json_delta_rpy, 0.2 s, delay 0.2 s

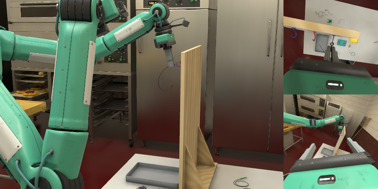R 434 -237 717, 44 89 -14, 84 -34 42, 110. L 783 127 547, 20 -14 -97, -61 -79 -1, 4. Camera 226 -1181 725, 31 93 -21, 95 -31 -1

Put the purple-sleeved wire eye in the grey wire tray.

{"right": {"position": {"x": 0.0, "y": 0.1, "z": 0.0}}, "left": {"position": {"x": 0.8, "y": -0.7, "z": 5.5}, "rotation": {"roll": 3.8, "pitch": 4.5, "yaw": 0.1}, "grip": 0.05}}
